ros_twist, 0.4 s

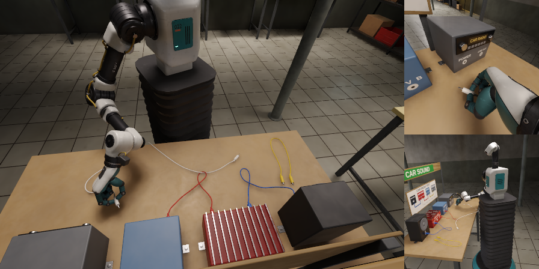R 366 -458 46, 44 5 -90, 11 -99 0, 1, tips 18 33 107, 19 53 110, 7 45 62, -10 44 55, -22 42 50. Base. Camera 752 -361 716, -55 38 -74, 54 84 3

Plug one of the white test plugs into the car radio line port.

twist: {linear: {x: -0.064, y: -0.260, z: 0.025}, angular: {x: 0.01, y: -0.01, z: -0.66}}
gripper: {position: 0.000}
thumb: {thumb_x: 0.000, thumb_y: 0.000, thumb_z: 0.000}
index: {index_x: 0.000, index_y: -0.002, index_z: -0.005}
middle: {middle_x: 0.000, middle_y: 0.000, middle_z: 0.003}
ring: {ring_x: 0.000, ring_y: 0.000, ring_z: 0.000}
little: {little_x: 0.000, little_y: 0.000, little_z: 0.000}
cmd_vel: {linear: {x: 0.000, y: 0.000}, angular: {z: 0.000}}
